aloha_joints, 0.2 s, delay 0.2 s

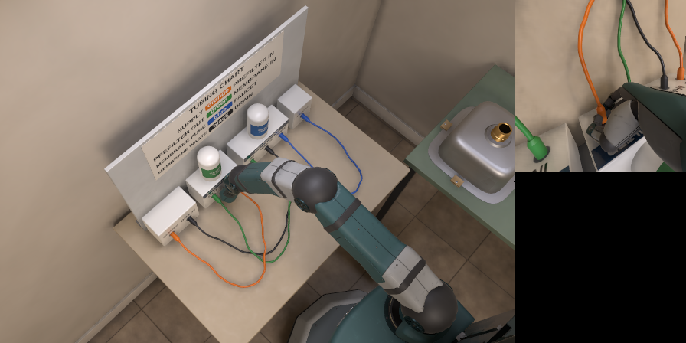R joints -9 67 81 10 -115, 694 66 820, 62 -45 -64, -20 70 -68, 0, tips 24 37 102, 19 59 111, 6 45 63. Torso joints 733. Camera 147 403 2287, 32 -26 -91, -62 -79 1
[-0.161, 1.164, 1.414, 0.173, -2.006, 0.00, 0.024, 0.037, 0.102, 0.019, 0.059, 0.111, 0.006, 0.045, 0.063, 0.733]

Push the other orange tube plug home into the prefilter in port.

[-0.163, 1.136, 1.468, 0.147, -2.004, 0.39, 0.015, 0.009, 0.110, 0.015, 0.083, 0.109, 0.006, 0.043, 0.072, 0.733]
